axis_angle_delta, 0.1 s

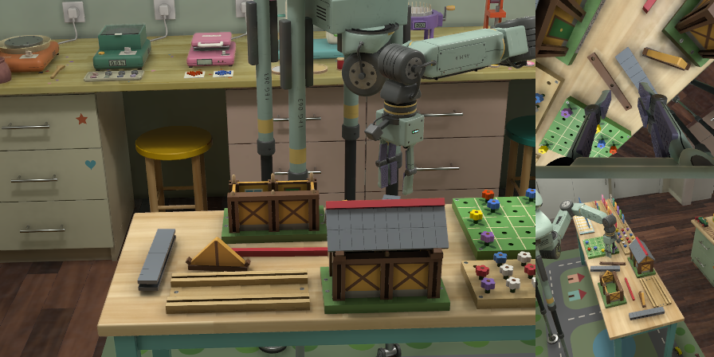R 594 -130 134, 0 0 -100, -96 -27 0, 44. Base. Camera 1911 -908 831, -85 32 -41, 37 93 -3

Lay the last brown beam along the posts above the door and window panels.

position: 0.8 1.0 -1.7; rotation: 0.00 0.00 1.00 9.6
base: 0.0 0.0 0.0
